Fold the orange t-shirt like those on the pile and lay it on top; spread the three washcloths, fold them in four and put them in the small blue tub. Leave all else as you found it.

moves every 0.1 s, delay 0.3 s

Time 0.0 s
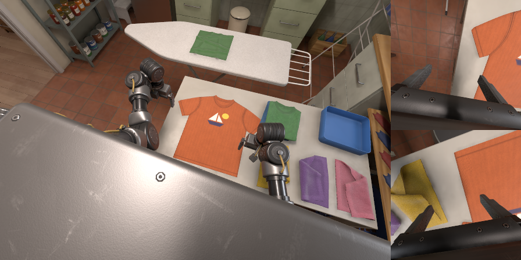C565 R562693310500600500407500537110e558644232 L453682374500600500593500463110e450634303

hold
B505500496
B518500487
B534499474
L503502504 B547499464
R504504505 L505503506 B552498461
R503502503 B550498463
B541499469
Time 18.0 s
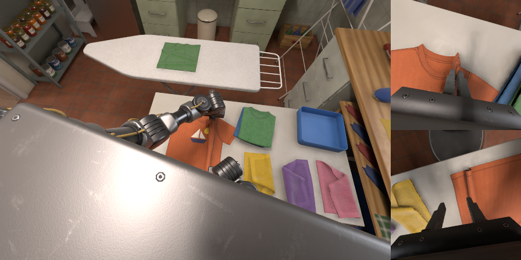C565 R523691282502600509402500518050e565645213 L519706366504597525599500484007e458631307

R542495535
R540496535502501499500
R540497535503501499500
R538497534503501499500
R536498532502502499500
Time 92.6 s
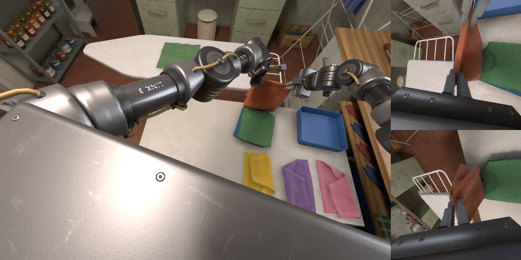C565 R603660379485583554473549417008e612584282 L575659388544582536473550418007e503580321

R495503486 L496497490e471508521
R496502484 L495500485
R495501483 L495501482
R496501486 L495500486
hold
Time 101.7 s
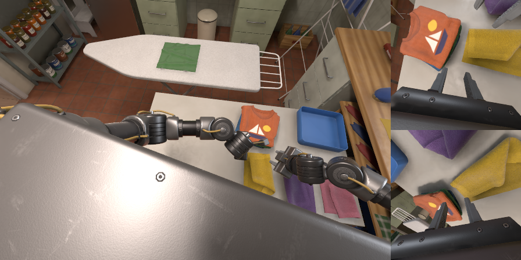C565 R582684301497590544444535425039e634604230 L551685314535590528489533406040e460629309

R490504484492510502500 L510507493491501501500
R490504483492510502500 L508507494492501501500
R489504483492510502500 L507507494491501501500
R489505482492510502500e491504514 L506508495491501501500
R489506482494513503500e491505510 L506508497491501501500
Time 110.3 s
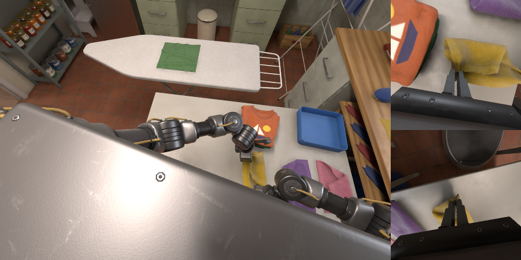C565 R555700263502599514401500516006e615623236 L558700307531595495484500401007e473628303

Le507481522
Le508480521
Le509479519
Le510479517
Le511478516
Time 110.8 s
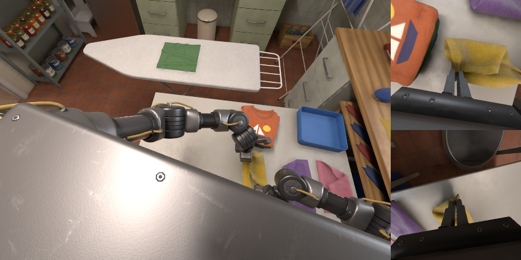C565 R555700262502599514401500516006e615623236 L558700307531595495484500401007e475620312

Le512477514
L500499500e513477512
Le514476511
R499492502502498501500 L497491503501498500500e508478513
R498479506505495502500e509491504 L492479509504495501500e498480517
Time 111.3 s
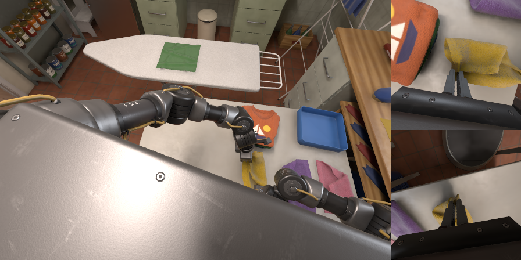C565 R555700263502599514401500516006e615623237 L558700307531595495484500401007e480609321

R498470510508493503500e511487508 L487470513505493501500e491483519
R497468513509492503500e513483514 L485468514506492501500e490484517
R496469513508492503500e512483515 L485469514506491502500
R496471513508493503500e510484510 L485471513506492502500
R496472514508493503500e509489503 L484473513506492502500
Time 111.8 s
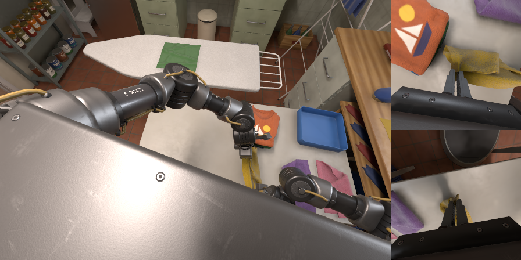C565 R554691265498598522400496508006e617619238 L554691311530595502492505400007e482598329

R496474515508493503500e510491497 L483474513506492502500
R495475515508492503500 L482475513506492501500e497484510
R495477515509492503495 L481477513506492501500e498482510
R493478517507491501500 L479479512504490501500e497484509
R494479518504489498500e497481540 L478480511501488501500e494484510
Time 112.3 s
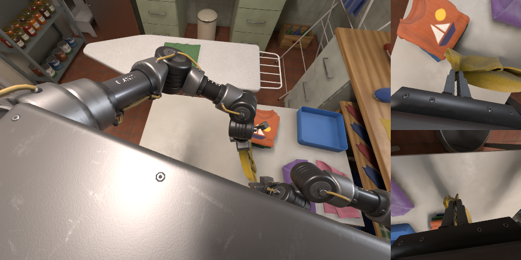C565 R553676273489593535401491494006e623612242 L546676318526595517506516401007e478591336

R492479520502486496500e492470564 L475481512499486500500e493477512
R492481521501486495500e490464563 L472481513498485500500e494468514
R492481521501486494500e488462558 L470481512498486500500e494463514
R493481520501486494500e487462549 L470481511498486500500e491465513
R492482520501485494500e488463541 L470482509499486500500e490468513
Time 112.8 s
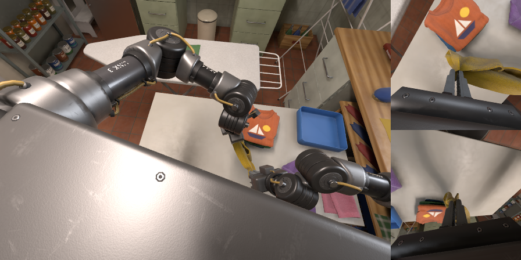C565 R549665282483590540404493474004e624605252 L535665324521595525526519405007e475581342

R491484522501485495500e489464534 L470484510499485500500e488470510
R490485524500486495500e491467528 L470486512498485499500e485477510
R491488525500486495500e492474520 L471489512498486499500
R491491526501486495500e494482514 L473491512498486500500
R492494526502485495500 L476494512498486500500e479498506
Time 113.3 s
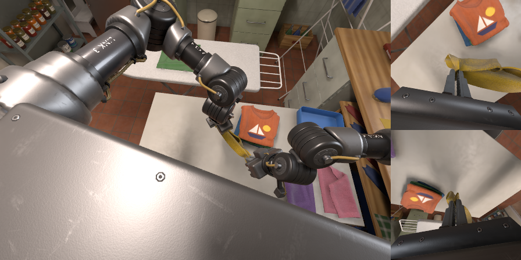C565 R545656293482591537413503451004e618586276 L519656330515595527549516414007e470564348

R493496527502486495500 L480497512499486498500e476504506
R494498529503487496500 L482499512499487496500
R494499531503487496500 L483500514499487495500
R494500532503487496500 L483500517498487494500
R494500534504487496500 L484500518498487493500
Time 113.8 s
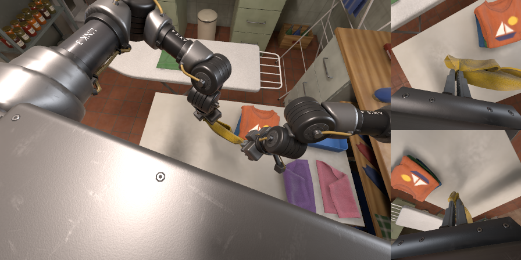C565 R541653307482592534429511431004e614577284 L507653336511596527569512429007e459560352

R495500536504488496500e492504504 L485500519499487493500
R496499537504488495500e489501507 L486500519499487494500
R497500538504487495500e489496509 L487500520499487494500
R497500540504487495500e488495510 L488500522499487493500
R497500541504487496500e486495510 L490501523499487493500
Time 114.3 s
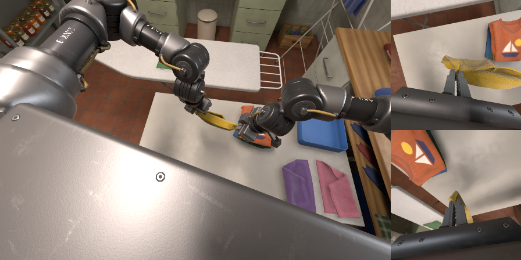C565 R539653324481592535447520418004e612577286 L499653345515595528585502447007e442562355

R496500543504487496500 L491501524498487493500
R498500545504488496500 L491501524498487494500
R498500546504488495500 L493500525499487494500
R498500546504487495500 L494500525499487493500
R499500535503490497500 L496500519499490495500
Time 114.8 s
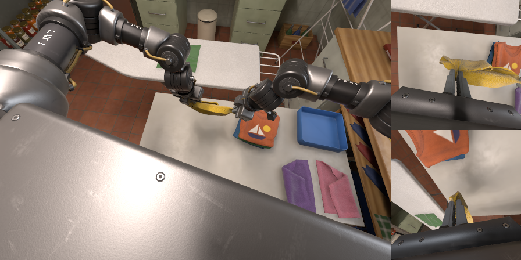C565 R537653346480591536469529409004e604575291 L493654357520594529594490468006e427563354

R500500517
R500500503501499499500
R501499498
hold
hold
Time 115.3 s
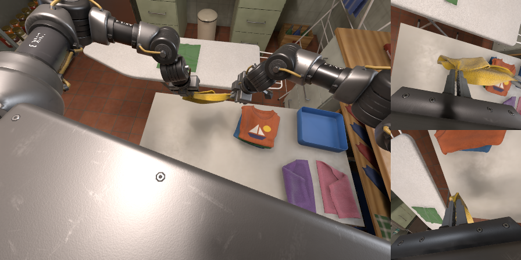C565 R537654362479591536484534407004e595572297 L491654366522593531597483484006e420565352

hold
R499501501
R499501500 L500500500
hold
hold
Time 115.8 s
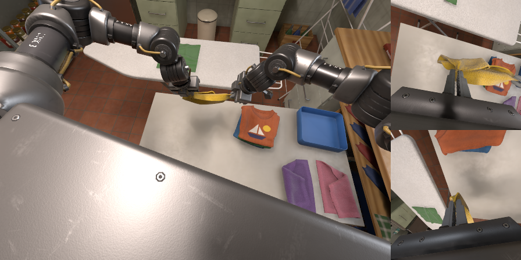C565 R537653362480591537484534407004e595572297 L491654366522593531597483483006e420565353

hold
hold
hold
hold
hold
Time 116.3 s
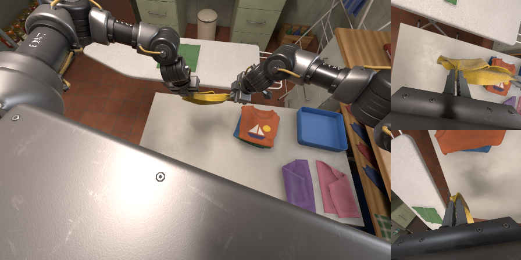C565 R536654362480591537484534407004e594573297 L491654366522593531597483483006e420565353

hold
hold
R500500500
hold
hold
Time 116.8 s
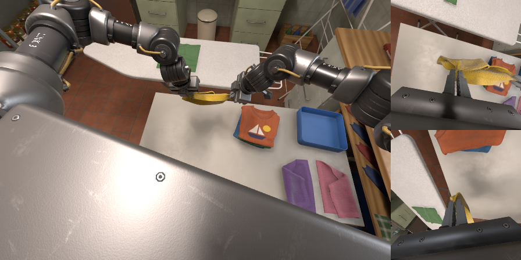C565 R536654362480591537484534407004e594573297 L491654366522593531597483483006e420565353

hold
hold
hold
hold
hold
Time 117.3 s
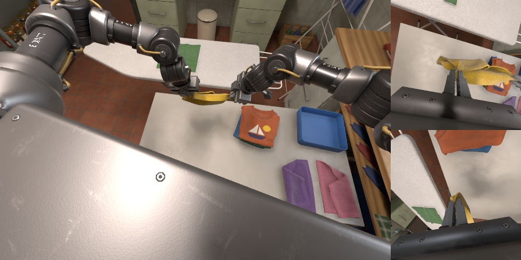C565 R536654362480591537484534407004e594573297 L491654366522593531597483483006e420565353

hold
hold
R499500492494500501500 L498500492494500501500
R497501485487499503500 L497501484487500502500
R495501481483499503500 L496501481483500502500
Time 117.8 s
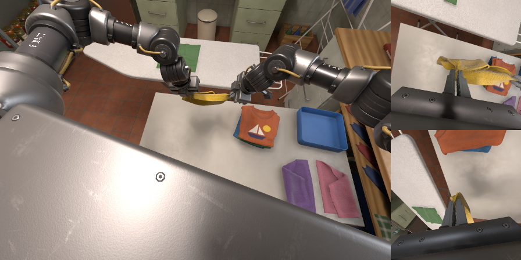C565 R536654362480591537484534407004e594573297 L491654366522593531597483483006e420565353

R495501480483499503500 L496501481483501503500e503493502
R495501480483500503500e486493507 L496501481483501503500
R497501481483500503500 L496500481484501503500
R497500481483499503500 L496501481484501503500
R496501480483499503500 L496501481483501503500
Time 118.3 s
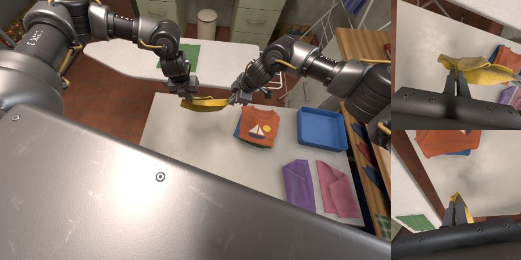C565 R534654354475596515484511402004e591571299 L489654358518598508598483486006e420563353

R495501481484500503500 L496501481483500503500
R495502481483500503500 L496501481483500503500
R496502480483500503500e473496507 L496502481484501503500
R496501480483500503500e470493507 L496501481484501503500
R497501481484500503500e467497506 L496501481484501503500
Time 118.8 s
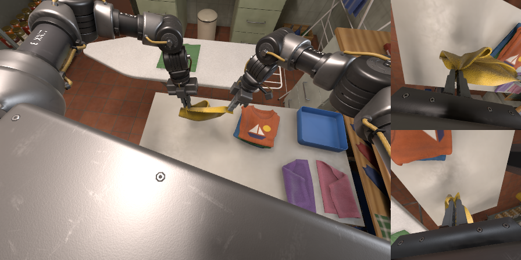C565 R532655345470594487484481403004e582569302 L487655348513597479598485490006e423563354

R496501480483500504500e462502504 L496501480483501503500
R495501481483500504500e462504501 L496502481483501503500
R495500481484499503500e465506500 L496502481484501503500
R495500481484499503500e474508498 L496501480484501503500
R496501481484500503500e487508498 L496501481485501503500e516506499
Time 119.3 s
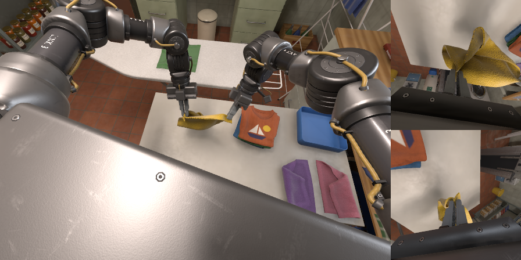C565 R530656335464584460486453413004e566569306 L485655338507587451599488492006e428567354

R499500486489500502500 L498500488490501502500e512502500
R501500493495500501500 L500500496496500501500e505499500
hold
hold
hold
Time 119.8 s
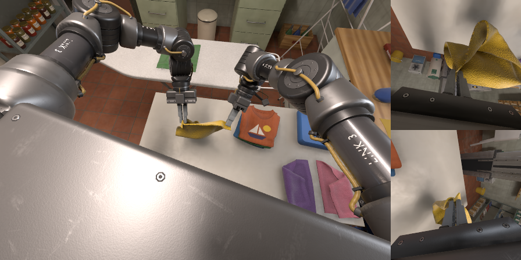C565 R528656327461571442489434426004e555571305 L483656330503574433599490493006e435570353

hold
hold
R502499499
hold
hold
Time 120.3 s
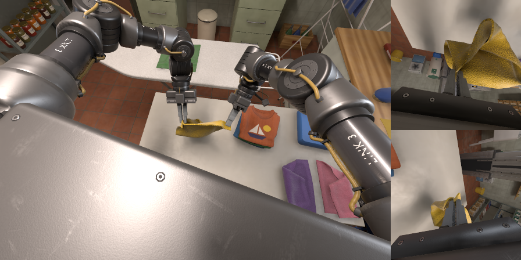C565 R528656327461571441489433426004e555572305 L483656330503574432599491494006e435570353

hold
hold
hold
hold
hold
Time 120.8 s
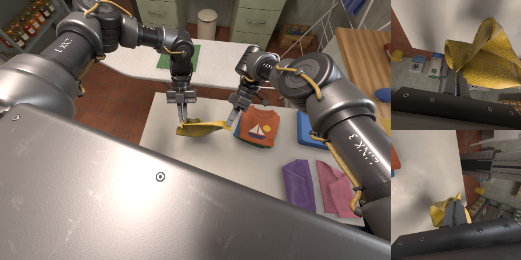C565 R529656327461571441489433426004e556571305 L483656330503574432599491494006e435570353

hold
hold
hold
hold
hold
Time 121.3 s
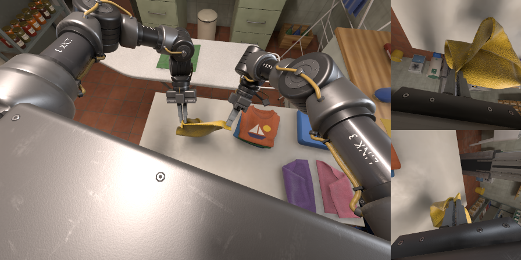C565 R529656327461571441489433426004e555571305 L483656330503574432599491494006e435570353

hold
hold
hold
hold
hold
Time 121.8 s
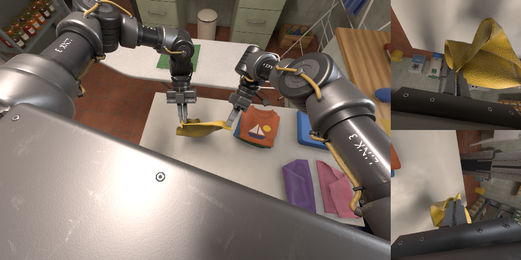C565 R529656327461571441489433426004e555571305 L483656330503574432599491494006e435570353

hold
hold
hold
hold
hold
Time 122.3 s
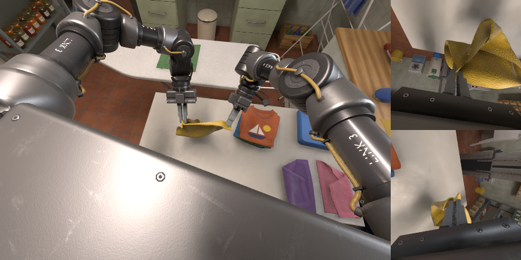C565 R529656327461571441489433426004e556571305 L483656330503574432599491494006e435570353

hold
hold
hold
hold
hold
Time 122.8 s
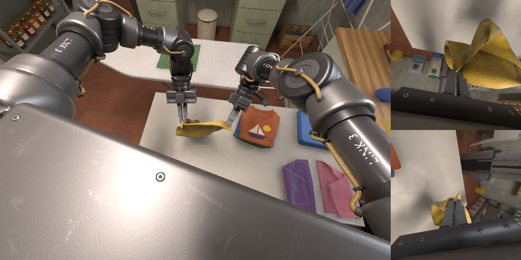C565 R529656327461571441489433426004e556571305 L483656330503574432599491494006e435570353

hold
hold
hold
hold
hold
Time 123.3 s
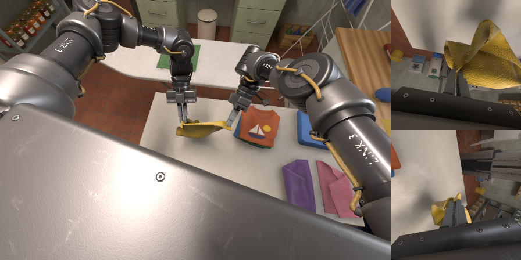C565 R529656327461571441489433426004e556571305 L483656330503574432599491494006e435570353

hold
hold
hold
hold
hold
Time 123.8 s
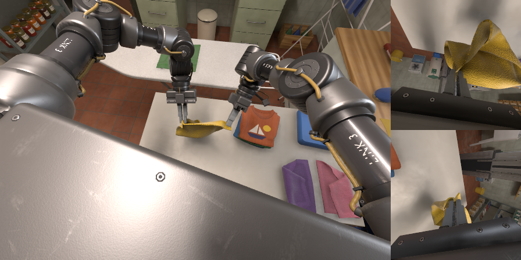C565 R529656327461571441489433426004e556571305 L483656330503574432599491494006e435570353

hold
R500480499e513479503 L500480500
R500461500e522461506 L500461500e490470503
R501450500e522456505 L500451500e489463504
R501451498499500501500 L500452498e489467502
R500455499 L500456499e491468500
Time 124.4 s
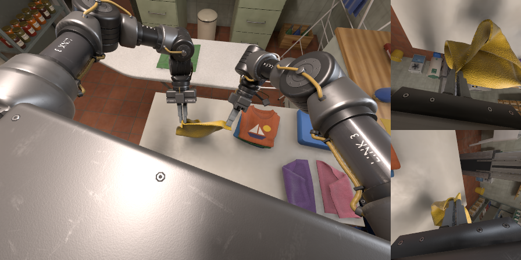C565 R529653326461571441489433427004e557569306 L483653330503574432599491494006e434568353

R500470500 L499471500e496472501
R500527499 L500527501
R500584500 L501583501
R499556500 L500555500
R500459503 L500459502e488472502
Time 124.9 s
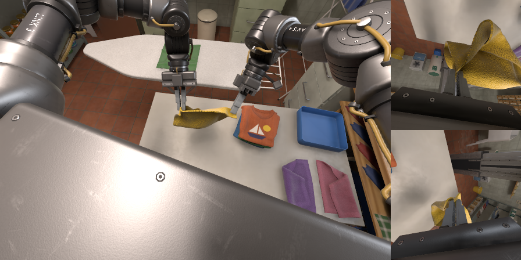C565 R529631327460571442489433426004e565550308 L483631331503574433599491494006e429551356

R501444502 L500445501
R500528493 L499530494
R498553491 L499554492
R499476501 L500476501e493484500
R502431508 L501431507
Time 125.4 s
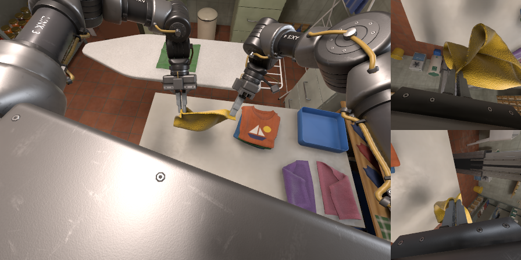C565 R529636327460571442489434426004e564554305 L483636330503574433599490494006e430553353

R501473499 L499474500
R499528491 L499528493
R499544496 L500545496
R500534503 L501535503
R500519504 L500519504
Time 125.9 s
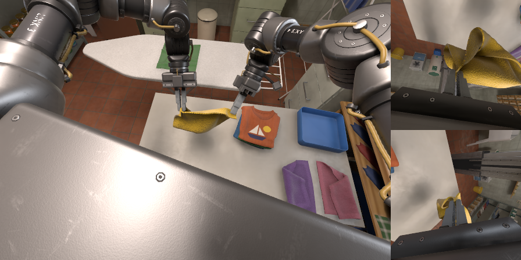C565 R529635327460571442489433426004e565553307 L483635330503574433599490494006e430553354

hold
R500499497
hold
L500499498
hold
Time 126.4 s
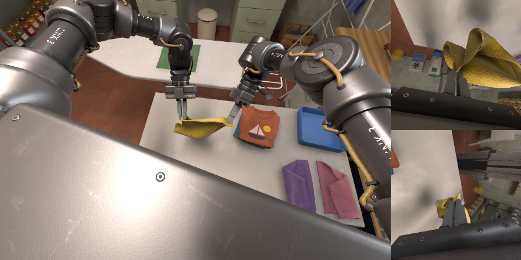C565 R529649326460570441490433427004e560564305 L483649330503573432599491494006e434562353

R500501503
hold
R500500500
hold
hold
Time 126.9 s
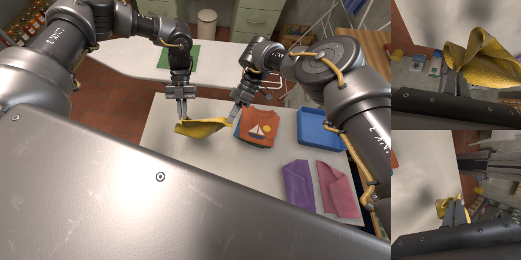C565 R529649327460570441490433427004e559564306 L483649330503574432599491494006e433562354

hold
hold
hold
hold
hold
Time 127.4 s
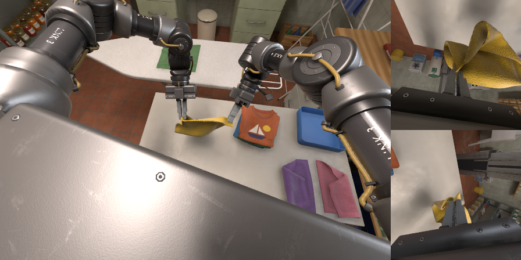C565 R529649327460571441490433427004e559564307 L483649330503574432599491494006e433562355

hold
hold
hold
hold
hold
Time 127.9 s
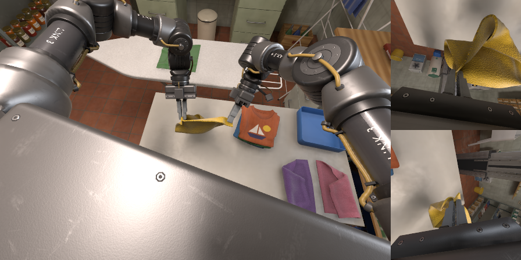C565 R529649327460570441490433427004e559564307 L483649330503574432599491494006e433562355

hold
hold
hold
hold
hold
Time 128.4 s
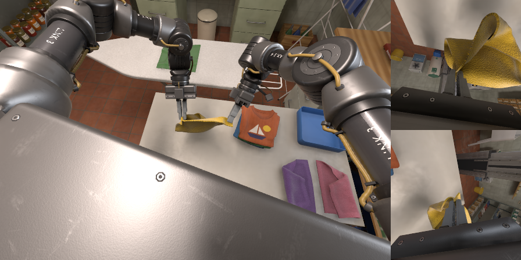C565 R529649327460570441490433427004e559564307 L483649330503574432599491494006e433562355

hold
hold
hold
hold
hold
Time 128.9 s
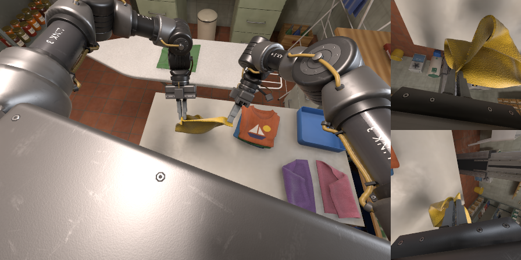C565 R529649327460570441490433427004e559564307 L483649330503574432599491494006e433562355

hold
hold
hold
hold
hold
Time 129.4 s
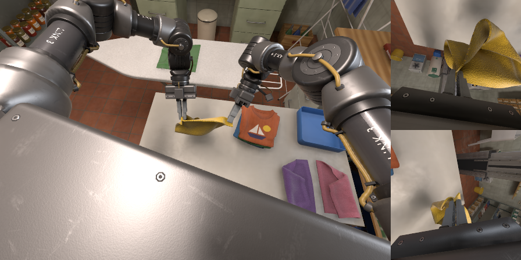C565 R529649327460570441490433427004e559564307 L483649330503574432599491494006e433562355

hold
hold
hold
hold
hold
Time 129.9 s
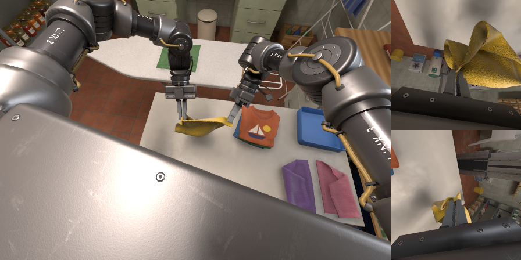C565 R529649327460570441490433427004e559564307 L483649330503574432599491494006e433562355

hold
hold
hold
hold
hold
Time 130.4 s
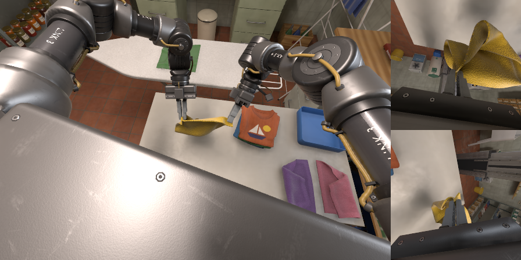C565 R529649327460570441490433427004e559564307 L483649330503574432599491494006e433562355

hold
hold
hold
hold
hold
